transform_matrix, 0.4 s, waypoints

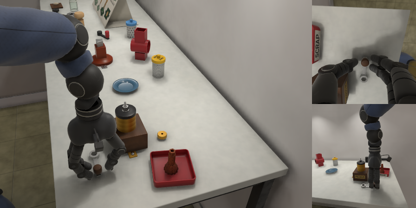R 558 -559 32, 0 0 -100, -97 24 0, 31, tips 0 -28 176, 15 26 178, -15 26 178. Base. Camera 408 -1071 618, 43 68 -59, 85 -53 2
matrix: -0.239 -0.971 0.004 0.558 -0.971 0.239 0.001 -0.559 -0.002 -0.003 -1.000 0.032; gripper: 0.031; thumb: 0.000 -0.028 0.176; index: 0.015 0.026 0.178; middle: -0.015 0.026 0.178
base: 0.000 0.000 0.000

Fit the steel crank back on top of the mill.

gripper: 0.021; thumb: 0.000 -0.022 0.176; index: 0.015 0.021 0.178; middle: -0.015 0.019 0.178
